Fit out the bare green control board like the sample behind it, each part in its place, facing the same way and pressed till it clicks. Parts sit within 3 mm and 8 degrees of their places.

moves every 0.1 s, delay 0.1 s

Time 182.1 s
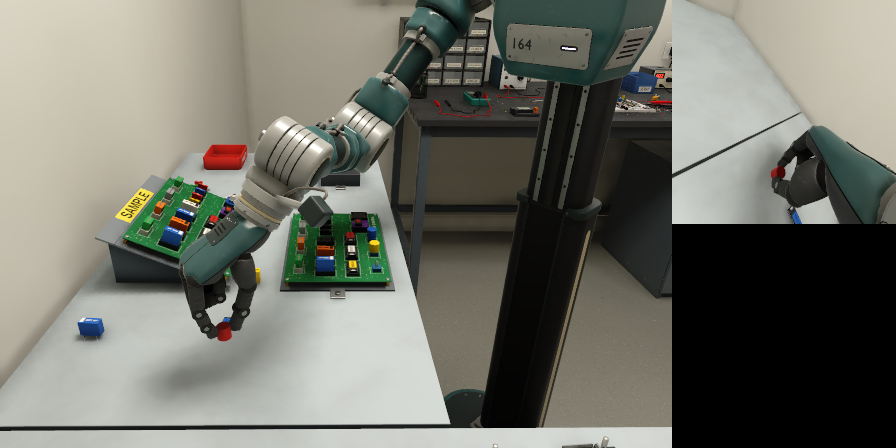C526 R466598381498600500413498451005t515532624i516560626m506544565r490541558l479540553e510566470

R540500542500476499500t502512497m500501498r500501499l500501499e498511558
R540501542500476499500e498506558
R540500542500476499500
R540500542500476500500r499501499
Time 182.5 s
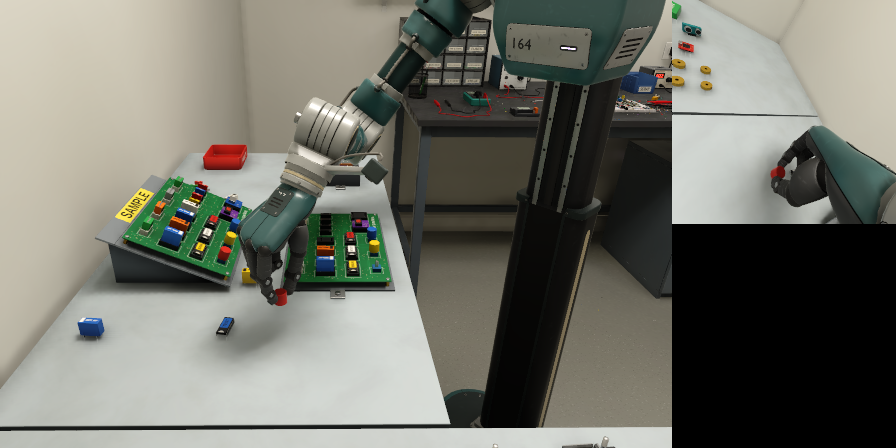C526 R482597398499600499434499425005t516532624i516560626m506545563r490542556l478541551e509571494

R539500542500476500500
R539501543501476499500
R539501543501476499500
R539501542500476499500
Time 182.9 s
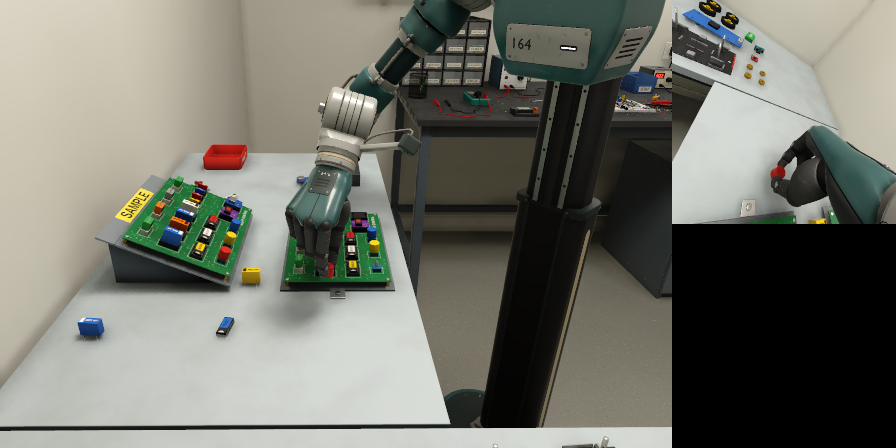C526 R498597416499600500462499408005t516532624i516560626m506545563r490542556l478541551e509568517

R539502541500477499500
R535507537500479499500
R530513531500482500500
R520515521500488500500
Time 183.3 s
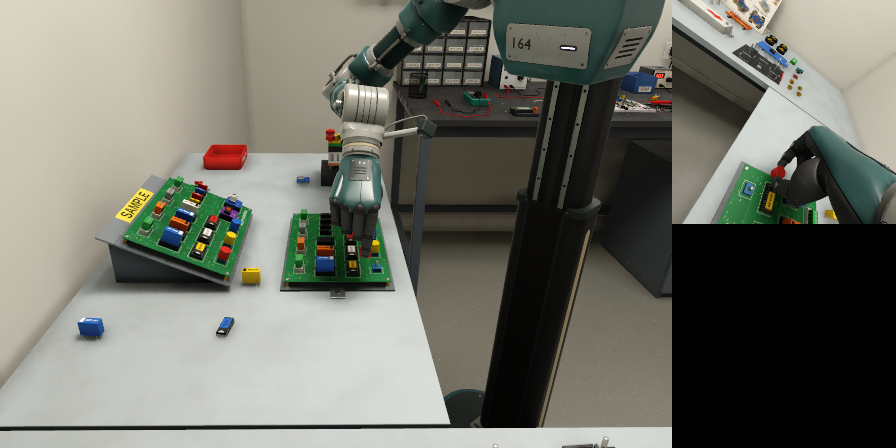C526 R512599432499600499492499400005t516532624i516560626m506545563r490542556l478541551e509559536

R511514511500494500500
R504508504
R502503501501499499500
hold
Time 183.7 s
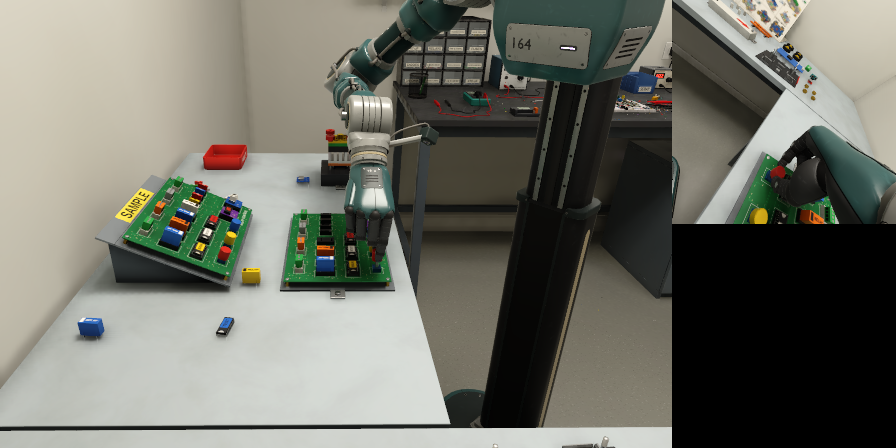C526 R517604436499600499501499400005t516532624i516560626m506545563r490542556l478541551e510555542

R501500499500500500500
hold
hold
hold
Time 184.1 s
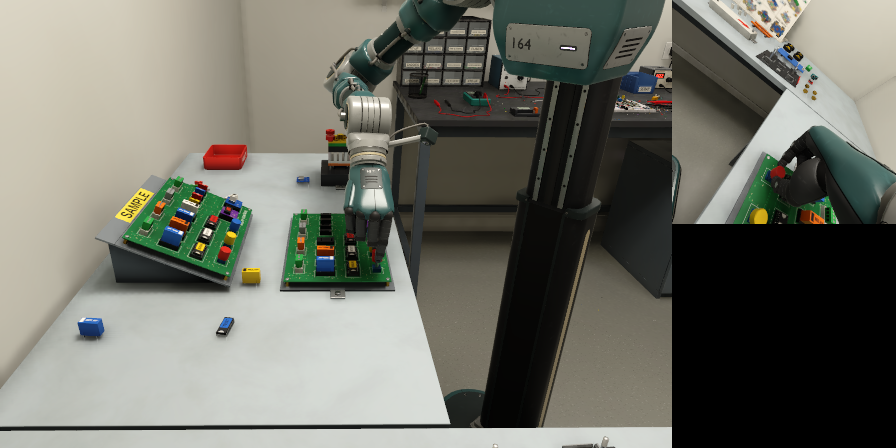C526 R517604436499600499501499400005t516532624i516560626m506545563r490542556l478541551e509555542

R502500501
R502502501
R501504500
R501505499
R501504499
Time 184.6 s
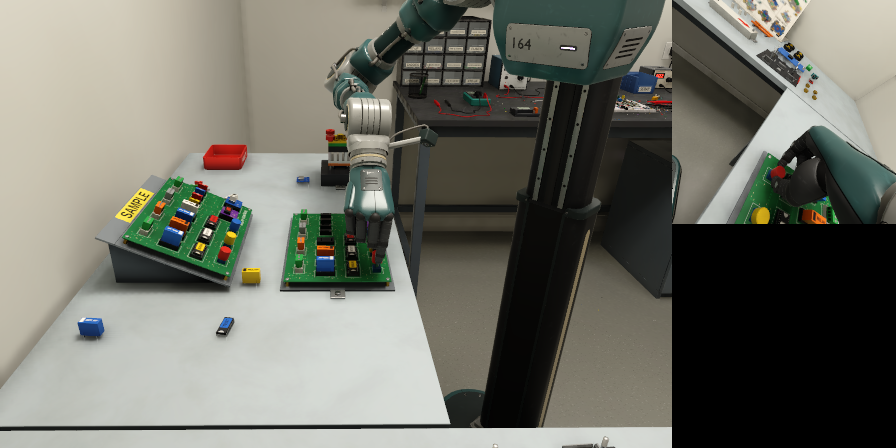C526 R517605436499600499501499400005t516532624i516560626m506545563r490542556l478541551e510555542

hold
R501501500
hold
hold
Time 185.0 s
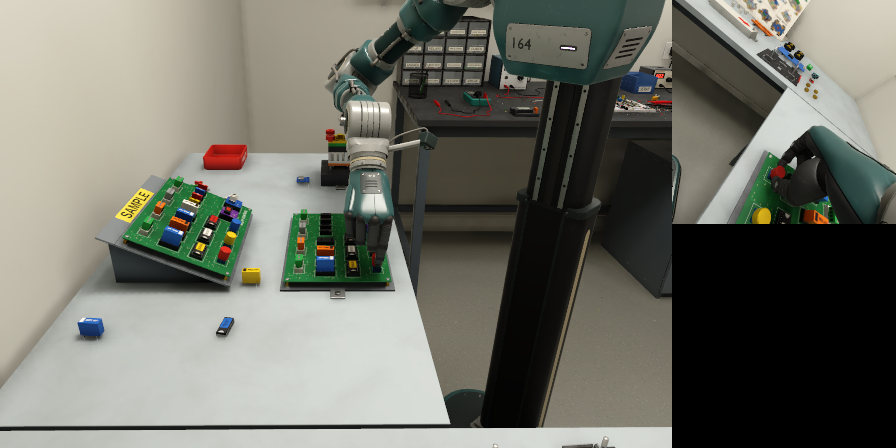C526 R516606436499600499501499400005t516532624i516560626m506545563r490542556l478541551e510555542

Rt501509498i500490497
Rt500503499i500497499
Rt500499500i500501500
Rt500499500i501501500
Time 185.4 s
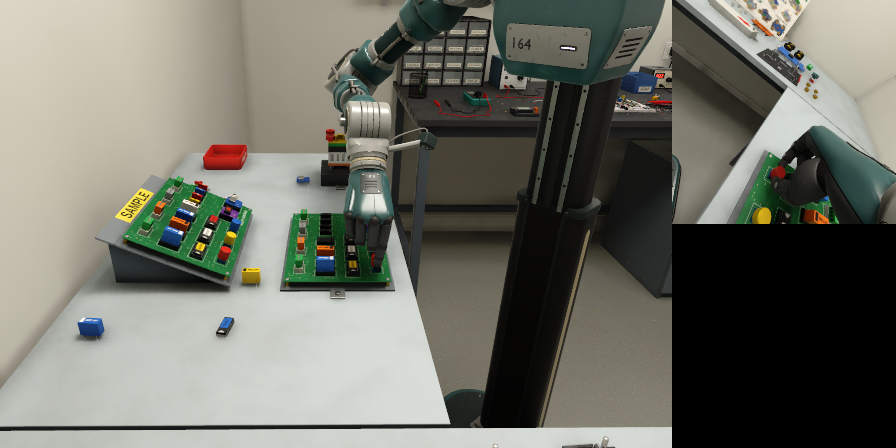C526 R516606436499600499501499400006t516531625i516561626m506545563r490542556l478541551e510555542

Rt500498500i500502500
Rt500498500i500502500
Rt500495500i500506500m500500502r500499501l500499501
Rt500497500m500501504r501497503l500499504
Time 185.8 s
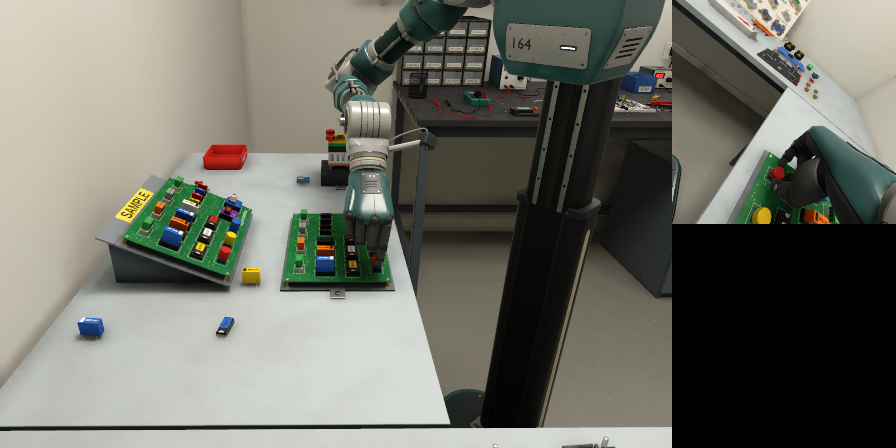C526 R516606436499600499501499400010t516529625i516563626m506545563r490542556l478541551e510555542

Ri499503499m500499505r500499506l500499503
Ri499500499m500498507r500499504l501499506
R502499500r500500503l501499504
R502496500m500499504r500500502l501499503
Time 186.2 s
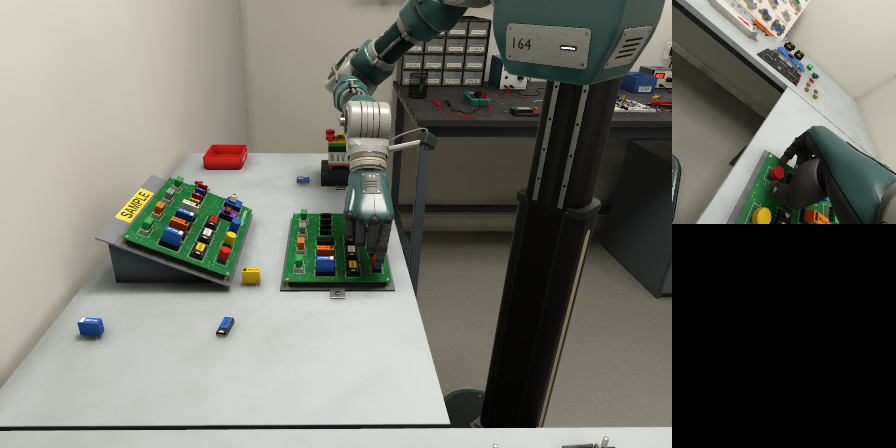C526 R516606436499600499501499400014t516526625i515567625m506544570r490540561l478540557e510555542

R502493500m500500502r500500502
R501491499m500500502r500500502l500500501
R501491500r500500502l500500501
R501494500r500500502
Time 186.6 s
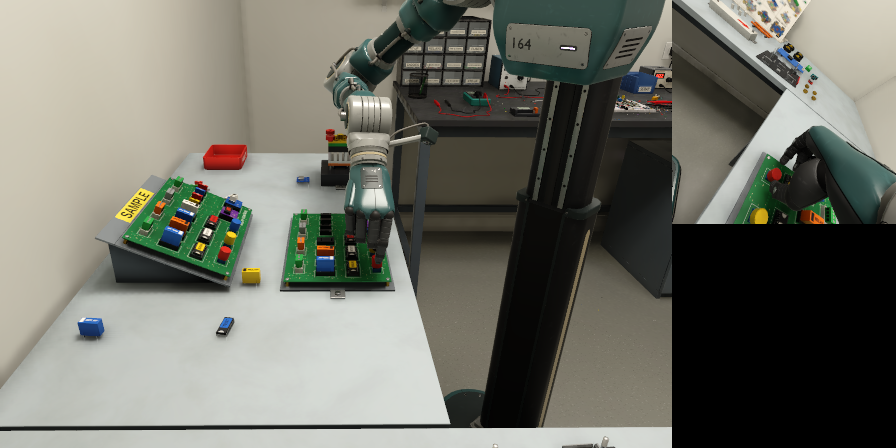C526 R517603436499600499501499400014t516526625i515567625m506543573r490540564l478539559e509555542

hold
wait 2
Rt500506500i500496500
hold
Rt499506500i500496500
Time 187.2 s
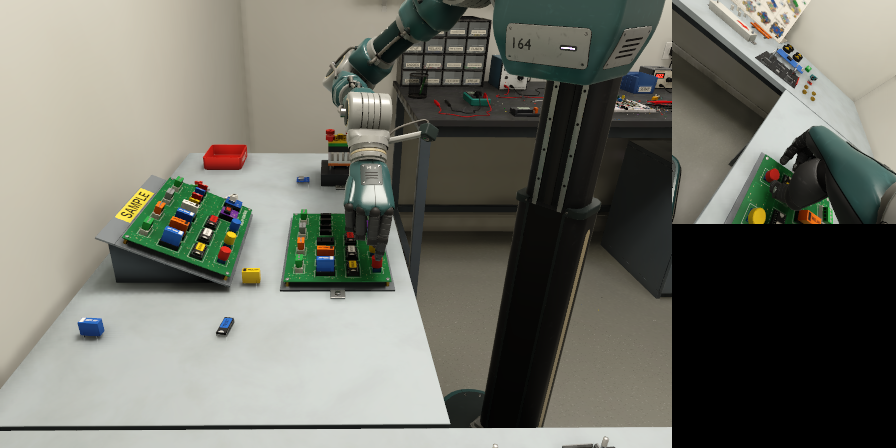C526 R517602436499600499501499400012t516528625i515566625m506543574r490540566l478539559e509554542

Rt499505500i500496500
Rt499505500i500496500
Rt500506500i500495500
Rt500506499i500495500
